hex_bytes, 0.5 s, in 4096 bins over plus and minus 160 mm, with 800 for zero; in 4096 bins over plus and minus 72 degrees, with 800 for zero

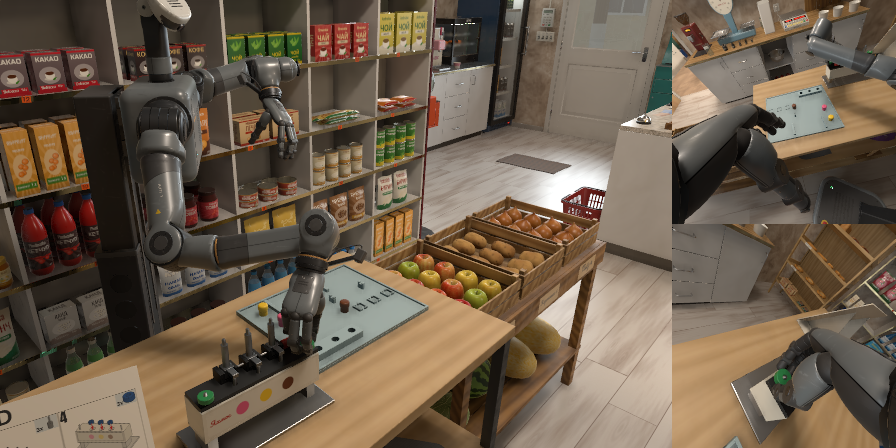R -54 621 861, 0 100 -1, -34 -1 -94, 20, tips 16 29 123, 25 66 124, 6 67 124, -13 40 61. L -193 397 1465, -34 92 -18, -80 -19 57, 96, tips 17 13 122, 29 -106 123, 6 -107 125, -18 -107 121. Base. Camera 1616, 0 40 92, 100 0 0

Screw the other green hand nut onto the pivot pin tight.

8018057FE7FE80524ABF97FB7B981780280481280082780F8018008418008008008008008000008008008008008008008008008008008008007FF8007FF
